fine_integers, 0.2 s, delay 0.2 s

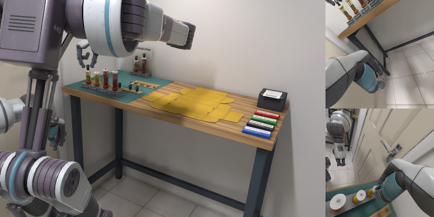R 627 173 982, 1 0 -100, -49 87 0, 10, tips 22 36 153, 23 80 155, 9 54 93. L 274 169 689, 0 0 -100, -100 0 0, 20, tips 22 -38 153, 30 -78 154, 6 -78 154. Base. Camera -753 -479 1333, 92 16 -36, 19 -98 6
62717,17252,98179,-7913,30337,51,1046,2190,3616,15276,2347,8001,15471,889,5405,9295,27437,16880,68880,-22222,22162,15,1968,2153,-3800,15327,2972,-7775,15435,597,-7841,15430,0,0,0

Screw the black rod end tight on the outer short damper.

62464,17405,98185,-19460,24705,-33,589,2190,3716,15276,2351,7744,15473,789,5405,9295,27351,16901,68845,-22231,22170,2,2017,2166,-3766,15336,2969,-7836,15453,598,-7880,15443,0,9,-1
